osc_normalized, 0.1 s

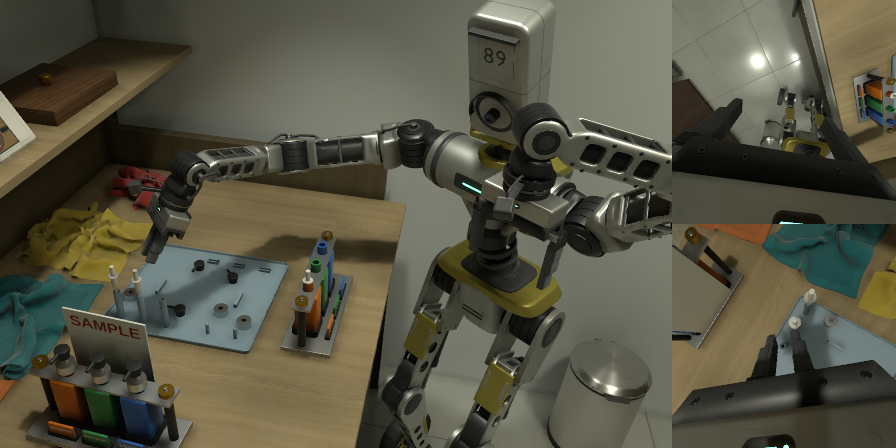R 637 -431 197, 50 -9 -86, -19 -98 -1, 20. L 370 236 443, 0 0 -100, 0 -100 0, 110. Base. Camera 1058 590 977, -57 -61 -55, -74 67 4

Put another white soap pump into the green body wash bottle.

[0.039, -0.038, -0.024, 0.001, 0.003, -0.048, 0.64, 0.000, 0.000, 0.000, 0.000, 0.000, 0.000, -1.00, 0.000, 0.000, 0.000]
